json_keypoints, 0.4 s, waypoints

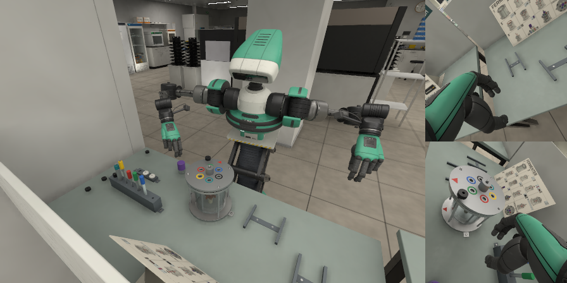R 433 -242 219, 2 -1 -100, 66 75 0, 40, tips 15 19 124, 24 74 125, 6 75 125, -10 40 66, -21 39 60. L 339 444 262, 0 -1 -100, -100 0 0, 46, tips 15 -16 124, 24 -77 125, 6 -77 125, -10 -40 66, -22 -39 60. Base. Camera 1025 228 703, -78 -37 -51, -43 90 -1
{"right": {"points": [431.3, -241.1, 338.5, 413.3, -264.9, 218.4, 453.3, -219.6, 218.6], "thumb": [14.8, 19.1, 124.4], "index": [23.7, 74.5, 125.2], "middle": [6.1, 74.7, 124.8], "ring": [-10.1, 40.3, 65.5], "little": [-21.4, 38.9, 59.9]}, "left": {"points": [338.3, 445.0, 382.2, 305.8, 443.8, 262.1, 371.7, 444.1, 262.3], "thumb": [15.3, -16.4, 124.4], "index": [24.0, -77.3, 125.1], "middle": [6.0, -77.3, 125.2], "ring": [-10.0, -40.4, 66.2], "little": [-21.6, -38.8, 59.7]}, "base": [0.0, 0.0, 0.000]}

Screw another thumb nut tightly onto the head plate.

{"right": {"points": [432.4, -244.6, 336.8, 413.9, -267.8, 216.6, 454.0, -222.4, 217.0], "thumb": [14.9, 18.9, 124.4], "index": [23.7, 74.5, 125.1], "middle": [6.1, 74.8, 124.8], "ring": [-10.2, 41.0, 64.7], "little": [-21.1, 38.9, 59.9]}, "left": {"points": [339.9, 440.9, 383.4, 307.2, 440.1, 263.3, 373.0, 440.4, 263.5], "thumb": [15.2, -16.6, 124.4], "index": [24.0, -76.8, 125.1], "ring": [-10.0, -40.5, 66.2], "little": [-21.4, -38.8, 59.7]}, "base": [20.7, -44.8, 0.131]}
